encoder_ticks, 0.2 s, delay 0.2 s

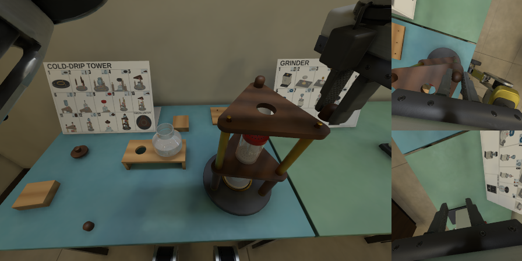R joints 129 64 -112 76 -87 110 -80, 439 -482 347, -1 -17 -99, 100 -4 0, 38. L joints 122 -18 -84 69 -61 86 7, 301 -212 355, 2 -17 -99, -99 -10 0, 21. Torso joints 341. Base. Head 0 46. Camera 121 0 495, 69 0 -72, 0 -100 0
3520,2774,774,2918,1057,3294,1141,38,3434,1839,1087,2837,1351,3025,2123,21,341,0,0,2048,2048,2571

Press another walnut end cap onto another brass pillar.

3519,2774,774,2917,1057,3294,1141,38,3430,1841,1084,2844,1348,3018,2124,0,341,0,0,2048,2048,2572
